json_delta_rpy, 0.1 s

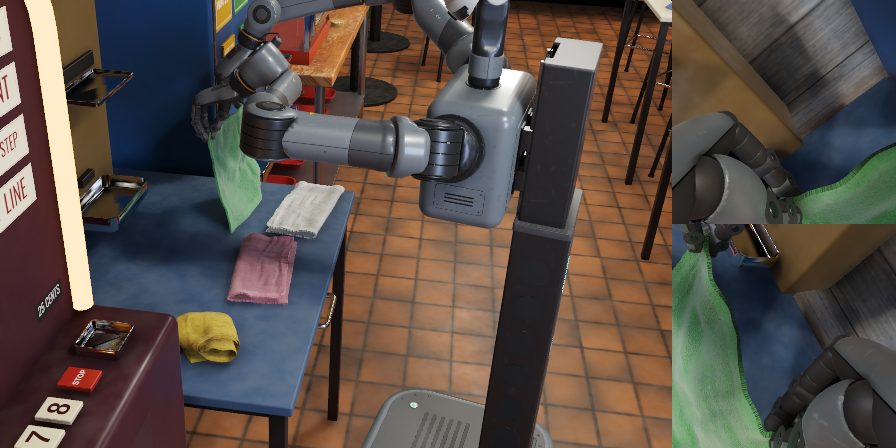R 666 -162 1007, -9 -17 -98, 75 64 -18, 0, tips 13 41 123, 24 52 125, 6 48 125, -13 48 121. L 639 33 1001, 16 4 -99, -96 -23 -16, 0, tips 16 -41 124, 24 -54 125, 6 -52 125, -13 -48 121. Base. Camera -198 1521 1705, 29 -83 -48, -94 -35 3

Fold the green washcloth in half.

{"right": {"position": {"x": 4.7, "y": 1.3, "z": 5.8}}, "left": {"position": {"x": 4.3, "y": 1.3, "z": 6.3}}}
